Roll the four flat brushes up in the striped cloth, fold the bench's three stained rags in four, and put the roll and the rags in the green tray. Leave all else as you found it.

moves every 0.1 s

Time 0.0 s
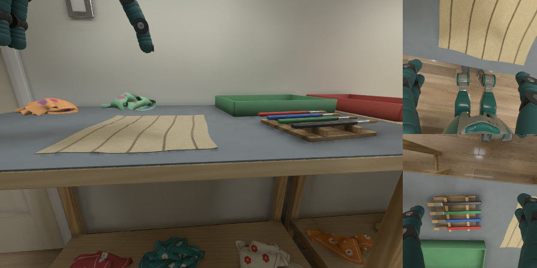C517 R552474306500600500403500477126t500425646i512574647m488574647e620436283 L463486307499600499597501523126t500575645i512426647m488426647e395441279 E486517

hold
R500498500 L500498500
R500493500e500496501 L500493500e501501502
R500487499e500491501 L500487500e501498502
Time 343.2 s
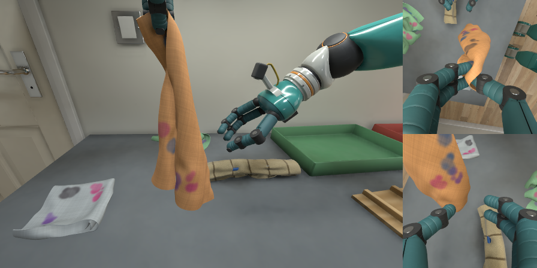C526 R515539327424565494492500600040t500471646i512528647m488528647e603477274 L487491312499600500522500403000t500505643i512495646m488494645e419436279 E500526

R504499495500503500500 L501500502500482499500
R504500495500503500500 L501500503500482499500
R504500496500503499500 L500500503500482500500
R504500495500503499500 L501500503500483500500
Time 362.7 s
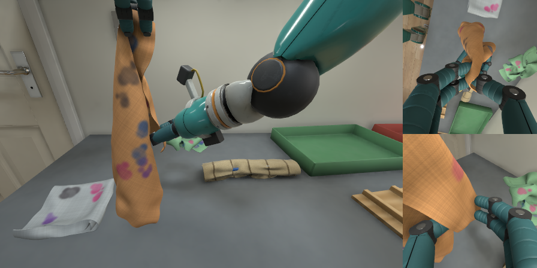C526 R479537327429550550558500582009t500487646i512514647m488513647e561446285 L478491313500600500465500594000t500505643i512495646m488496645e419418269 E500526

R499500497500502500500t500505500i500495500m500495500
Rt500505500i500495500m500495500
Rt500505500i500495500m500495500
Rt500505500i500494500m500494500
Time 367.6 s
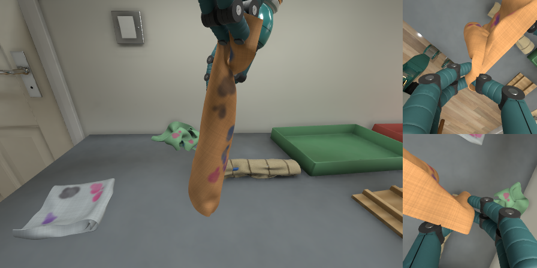C526 R509514338458591500447475581000t500495646i512505648m488504648e584453282 L508494298500600500575500566000t500504643i512497646m488494646e437424276 E500526

R510489500502490492500 L512501494500512500500
R510489499502489493500 L511501494500512500500
R510489500503489493500 L510502495500513500500
R510489500503489492500e492487499 L511502495500513500500
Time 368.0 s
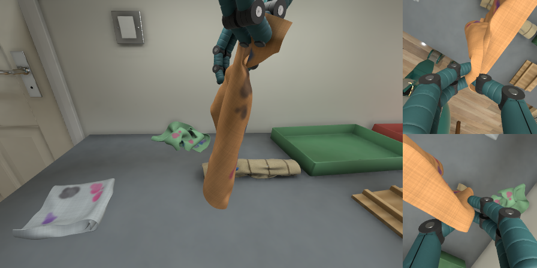C526 R514510337468595498432479570000t500495646i512505648m488504648e582450282 L513495296500600500586500550000t500504643i512498646m488494646e441425277 E500526

R510489500502489492500 L511501494501512500500
R510489499502489492500 L510500494501512500500
R510489498503489492500 L510501494500513500500
R509488498503489492500 L511501495500513500500
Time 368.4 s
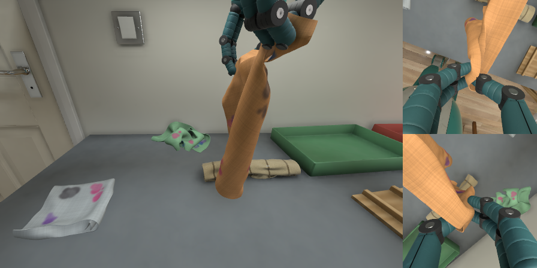C526 R518505337480598497419485557000t500495646i512505648m488504648e579445282 L518495293500600500594500533000t500504643i512498646m488494646e444426278 E500526

R510488498502489492500 L511501495500512500500
R510489498502489493500 L511501494500512500500
R508485499503489493500 L511501494500513500500e510500499
R506479499504489493500 L509500494500513499500
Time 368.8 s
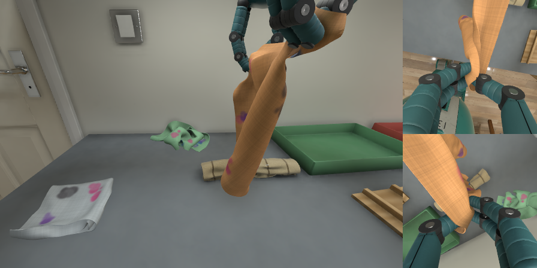C526 R523503335490599495411493545000t500496646i512505648m488504648e577442281 L522495291500600500599500514000t500504643i512498646m488494646e448427278 E500526

R497499498500500500500 L496499499500499500500
L492500501
hold
hold
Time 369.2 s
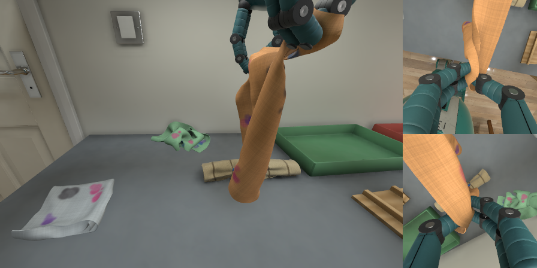C526 R524504335490599495411494545000t500496646i512505648m488504648e578443281 L522495291499600500598501518000t500504643i512498646m488494646e448427277 E500526

hold
hold
hold
hold
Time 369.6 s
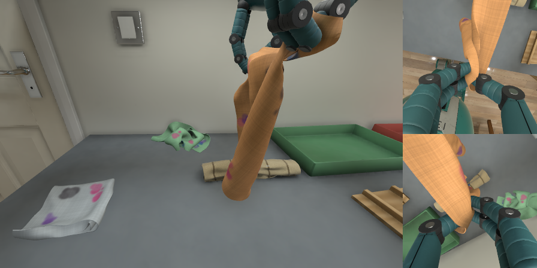C526 R523504335490599495411494545000t500496646i512505648m488504648e578443281 L522495291500600500598500518000t500504643i512498646m488494646e449427278 E500526

hold
R499499500
hold
hold
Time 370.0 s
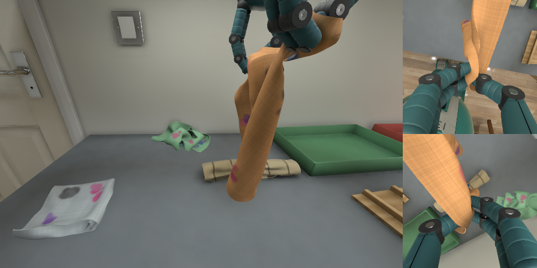C526 R523504335490599495411494545000t500496646i512505648m488504648e578443282 L522496291500600500598500518000t500504643i512498646m488494646e449427278 E500526

hold
hold
hold
hold
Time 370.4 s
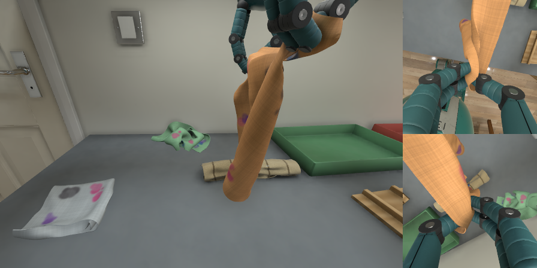C526 R523504335490599495411494545000t500496646i512505648m488504648e578443282 L522496291500600500598500518000t500504643i512498646m488494646e449427278 E500526

hold
hold
hold
hold
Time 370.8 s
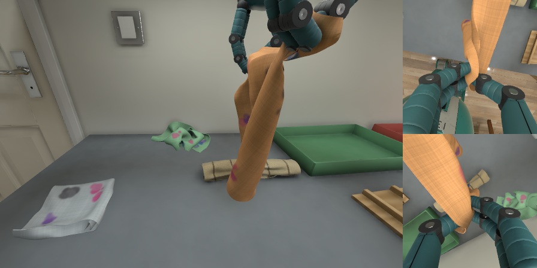C526 R523504335490599495411494545000t500496646i512505648m488504648e578443282 L522495291500600500598500518000t500504643i512498646m488494646e449427278 E500526

hold
hold
hold
hold
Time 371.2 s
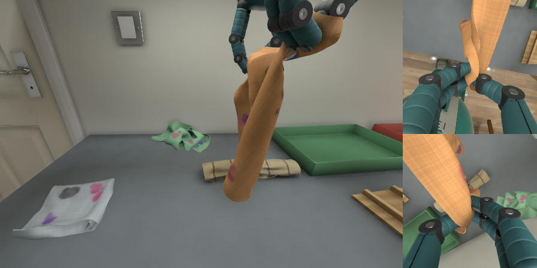C526 R523504335490599495411494545000t500496646i512505648m488504648e578443282 L522495291500600500598500518000t500504643i512498646m488494646e449427278 E500526

hold
R499499500501500499500 L500500499500493500500
L500500499500486500500
R499498499501500498500 L500500499500484499500
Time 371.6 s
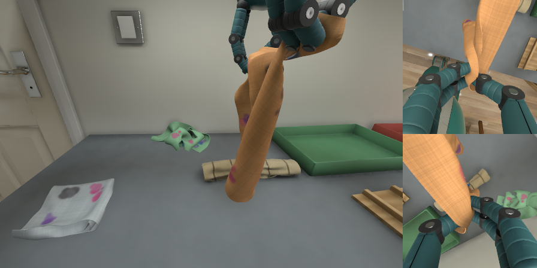C526 R523504335491600496411494545000t500496646i512505648m488504648e577443281 L522495291500600500595500531000t500504643i512497646m488494646e449426277 E500526

R499498499501501498500 L500500498500484499500
R497498499501500498500 L500500498500484500500
R497498498502500498500 L500500498500484500500
R497498498502500498500 L500500498500484500500
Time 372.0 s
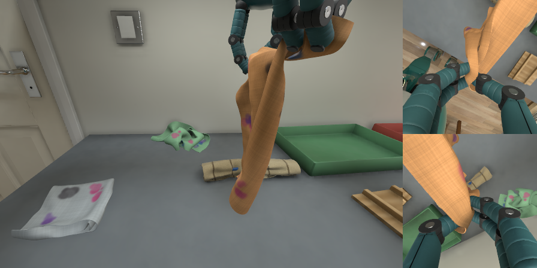C526 R523504335495600497411497546000t500496646i512505648m488504648e577442281 L522496291500600500585500553000t500504643i512497646m488494646e449425276 E500526

L499500498500483500500
R497497499501500498500 L500501498500483500500
L500501498500484500500
R496497499502500498500 L499500498500484499500
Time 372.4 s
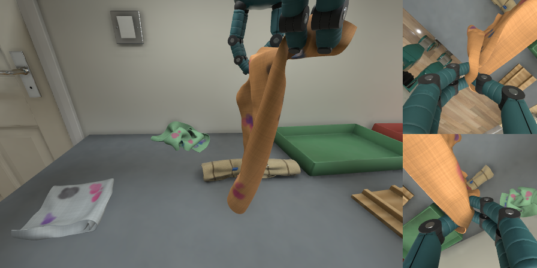C526 R523504335497600498411498546000t500496646i512505648m488504648e576441281 L523496290500600500569500572000t500504643i512496646m488495646e450423275 E500526

R496497499502500498500 L499500499500484499500
R496497498501500498500 L499500498500484500500
R497497498501500498500 L500500498500484500500
R497496499501499499500 L499500498500483500500
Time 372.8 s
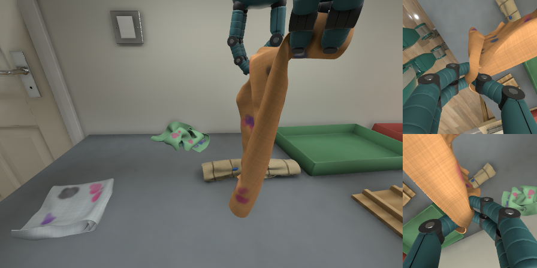C526 R523504335500600499412501547000t500496646i512505648m488504648e575441281 L523496290500600501549500587000t500504643i512496646m488495646e451421274 E500526

R496495500501498500500 L498501498500483500500
R496494500 L498500498500483499500
R496493500501498500500 L498500499499483499500
R496492500 L498501499499483500500
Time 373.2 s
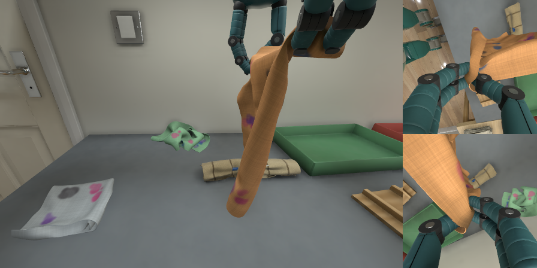C526 R524504334501600499410501545000t500496646i512505648m488504648e575441281 L523496290500600500524500597000t500504643i512496646m488495646e451420273 E500526

R495490501502498501500 L499501498500483500500
R495489501502498501500 L499500498500483500500
R495488501502498501500 L498500498500483500500
R495487501502498501500 L498501499500483500500
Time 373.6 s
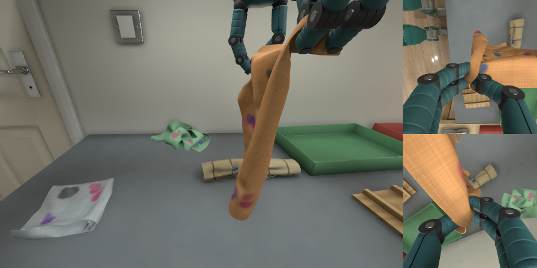C526 R524504334501600498409502542000t500496646i512505648m488504648e575441281 L523496290500600501499499600000t500504643i512496646m488495646e452417271 E500526

R494486502502498501500 L498501498500483500500
R494485503 L499502498499483499500
R498499498500500500500 L498499498500506500500
hold
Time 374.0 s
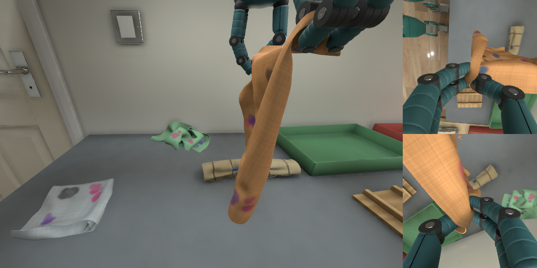C526 R524504333501600498409502542000t500496646i512505648m488504648e576441281 L523495289500600501493499600000t500504643i512496646m488495646e453417270 E500526

hold
hold
hold
E498498
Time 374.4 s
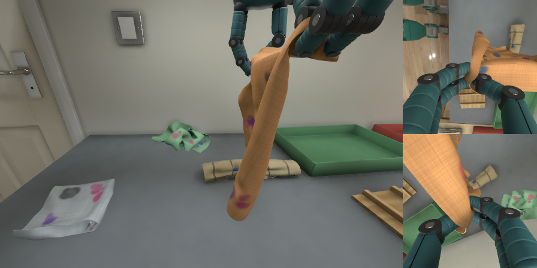C526 R524505334501600498409502542000t500496646i512505648m488504648e576441281 L523497290500600501494499600000t500504643i512496646m488495646e453418271 E500526

E485481
E463452
E441424
E431410
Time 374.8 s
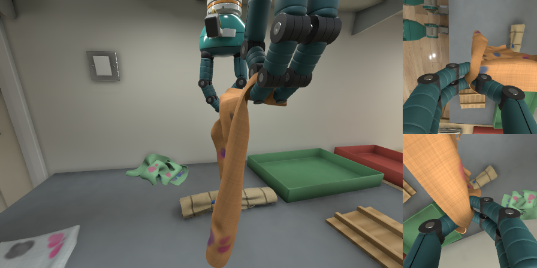C514 R506509336502600498404502526000t500496646i512505648m488504648e566446293 L512501292499600500477499597000t500504643i512496646m488495646e447422262 E491514

L500498500 E438419
E459446
hold
hold
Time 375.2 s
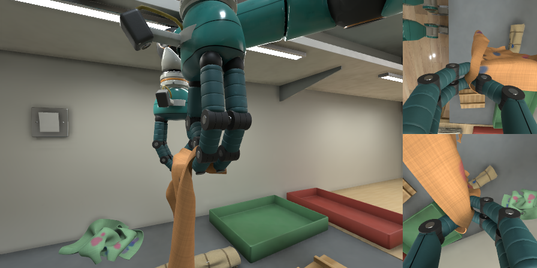C500 R487515336502600499400502509000t500496646i512505648m488504648e553451304 L501506294499600500460499592000t500504643i512496646m488495646e442428253 E480500

hold
R500498500
hold
hold
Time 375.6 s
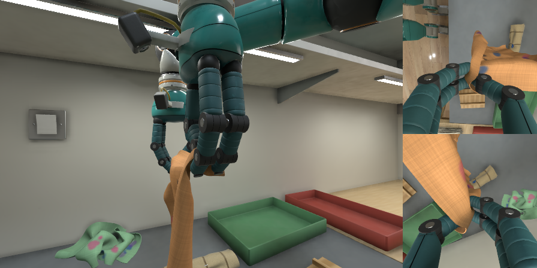C500 R486515336502600499400502508000t500496646i512505648m488504648e553451305 L500506294499600500460499592000t500504643i512496646m488495646e442428253 E480500

hold
hold
R500499499 L501500499500493500500
R500500499 L501502498500486500500
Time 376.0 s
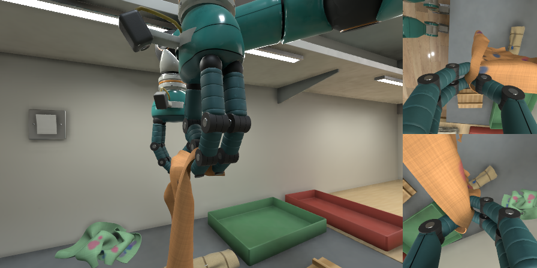C500 R486515336502600499400502508000t500496646i512505648m488504648e553451305 L501507294499600500453499589000t500504643i512496646m488495646e442427252 E480500

R501500498 L501503498500484500500
R501500498501500500500 L501502498500484500500
R500500498 L502502498500484500500
R500500498 L502502498500484500500
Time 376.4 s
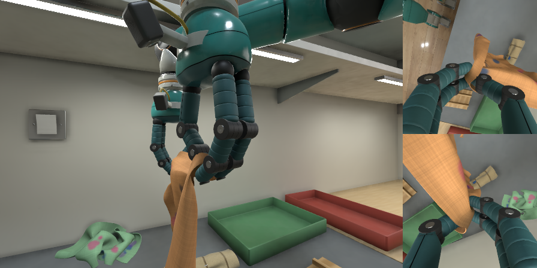C500 R486515335502600500400502508000t500496646i512505648m488504648e553451305 L501508293499600500433499575000t500504643i512496646m488495646e444426252 E480500

R501501498500500501500 L501503498500484499500
R501501499500501501500 L501503498500484499500
R500500499 L501502499500484500500
R500500498 L501502499500484500500
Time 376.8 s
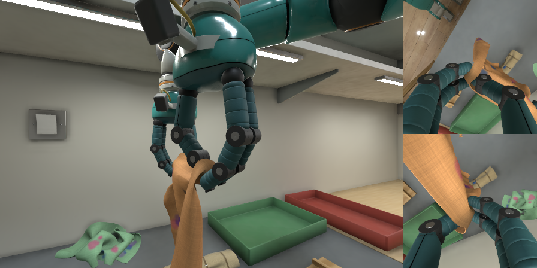C500 R486516334501600499400501509000t500496646i512505648m488504648e554451305 L501509293500600500417500556000t500504643i512496646m488496646e445424251 E480500

R500500498 L501503498500484500500
R500501498 L501503498500484500500
R501501498501500501500 L501503498500484500500
R501500498 L501503498500484500500
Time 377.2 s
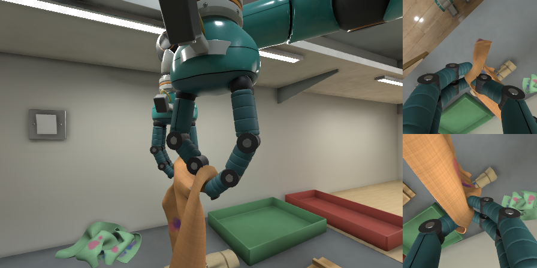C500 R487516333500600500400500509000t500496646i512505648m488504648e555451305 L502511292500600500406500534000t500504643i512496646m488496646e448423249 E480500

R500500498 L502503498500483500500
L501502498500485500500
R500500499 L501501499500491500500
hold
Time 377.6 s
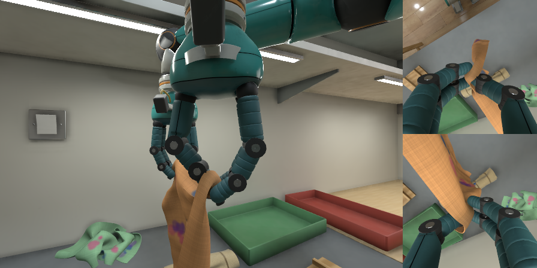C500 R487516333500600500400500509000t500496646i512505648m488504648e556451305 L502512291499600500401499517000t500504643i512496646m488496646e450421248 E480500

L500500500
R500500501
E500501
E502514
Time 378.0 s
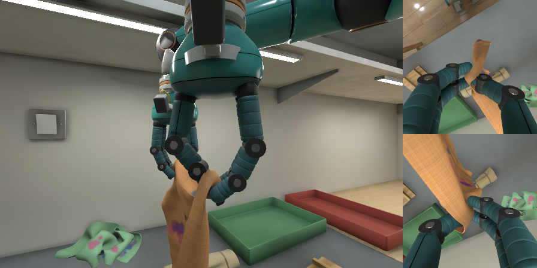C500 R487516333500600500400500509000t500496646i512505648m488504648e556451305 L502512291499600500402499517000t500504643i512496646m488496646e450421248 E480500

E505542
E510575
E513602
E515613
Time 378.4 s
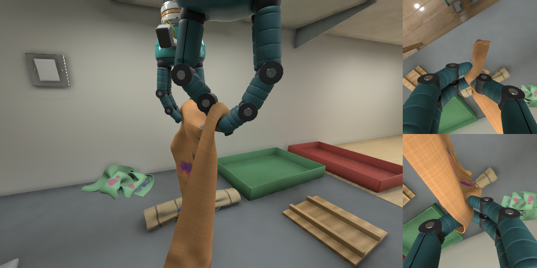C519 R491509333500600500401500514000t500496646i512505648m488504648e559444302 L505504291499600500402499522000t500504643i512496646m488496646e451414250 E482519

E514605
E510578
hold
hold
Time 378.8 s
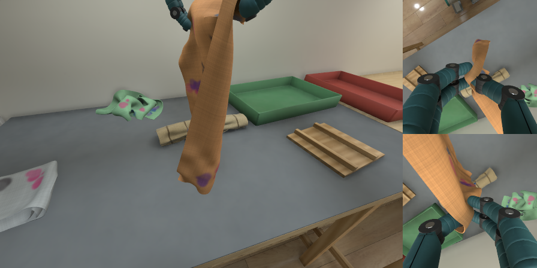C537 R495502335500600500402500518000t500496646i512505648m488504648e562437301 L508497292499600500403499526000t500504643i512496646m488496646e452407254 E485537

hold
hold
hold
hold
hold
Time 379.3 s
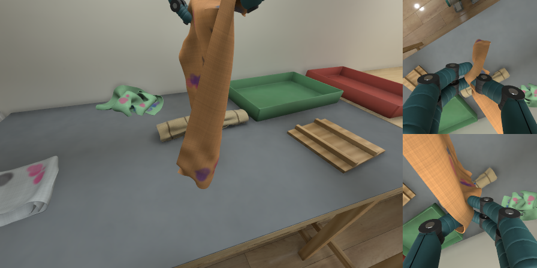C538 R496502335500600500402500518000t500496646i512505648m488504648e562436301 L508497292499600500403499526000t500504643i512496646m488496646e452407254 E485538

hold
B497504500
B493511500
B488518500
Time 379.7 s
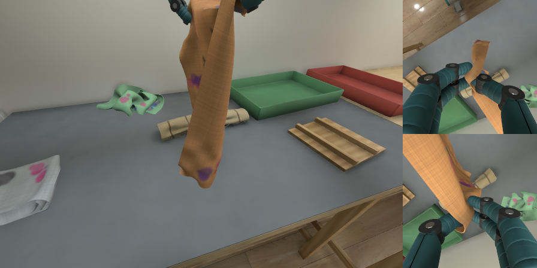C538 R496502335500600500402500518000t500496646i512505648m488504648e562436301 L508497292499600500403499526000t500504643i512496646m488496646e451407254 E485538

B484523500
B481528500
B479531500
R500500500 B478533500
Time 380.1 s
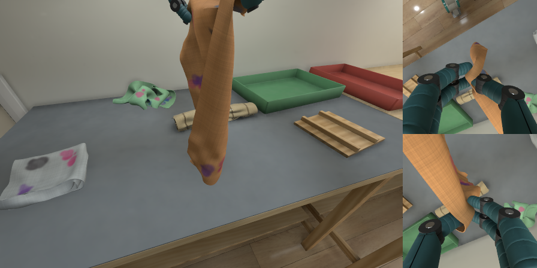C538 R496502335500600500402500518000t500496646i512505648m488504648e562436301 L508497292499600500403499526000t500504643i512496646m488496646e452407254 E485538

B478534500
B479532500
B481529500
B483525500
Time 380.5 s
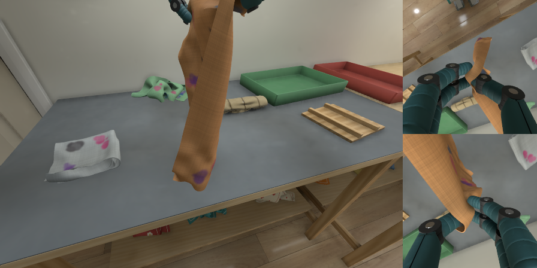C538 R496501335500600501402500518000t500496646i512505648m488504648e563436301 L508497292500600500403499526000t500504643i512496646m488496646e452407254 E485538

B487520500
B491514500
B496507500
hold
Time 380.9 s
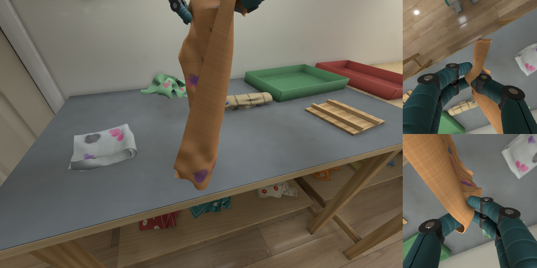C538 R496501335500600501402500518000t500496646i512505648m488504648e563436302 L508497292500600501403499526000t500504643i512496646m488496646e452407255 E485538

hold
hold
hold
hold
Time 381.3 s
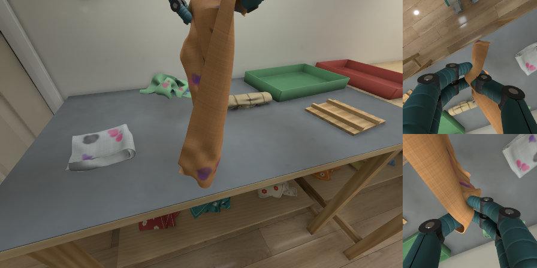C538 R496502335500600500402500518000t500496646i512505648m488504648e562436301 L508497292499600500403499526000t500504643i512496646m488496646e452407254 E485538

hold
hold
hold
hold
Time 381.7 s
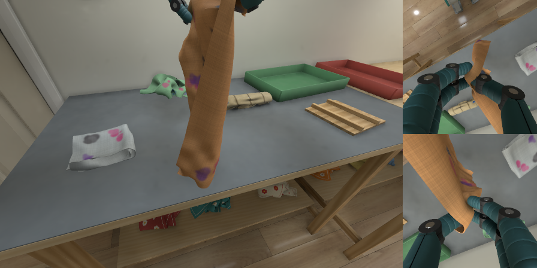C538 R496502335500600500402500518000t500496646i512505648m488504648e562436301 L508497292499600500403499526000t500504643i512496646m488496646e452407254 E485538

R495499503500498500500 L496501501500494500500
R491499507500496500500 L492503503500488500500
R489500509500496500500 L490504504500486499500
R488499510500496500500 L490503504500486499500
